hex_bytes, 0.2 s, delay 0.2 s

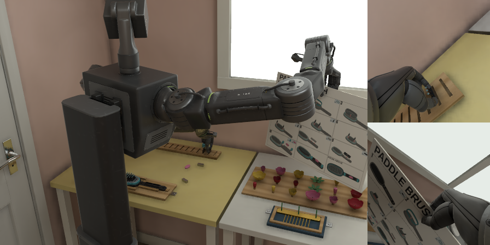R 457 476 1305, 0 100 0, 68 0 73, 0, tips 12 30 105, 16 42 105, 4 41 103, -11 38 102, -23 41 92. L 92 926 1779, 0 100 0, -41 0 -91, 10, tips 13 -23 104, 13 -55 104, 5 -37 54, -8 -34 49, -18 -33 44. Base. Camera 1758, -1 40 92, 100 4 0

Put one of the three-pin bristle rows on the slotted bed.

800800800800800800FFF8008008008008008008008008008008008008008008007888E76B9800800800FFF800800800800800800800800800800800800800800800800800800
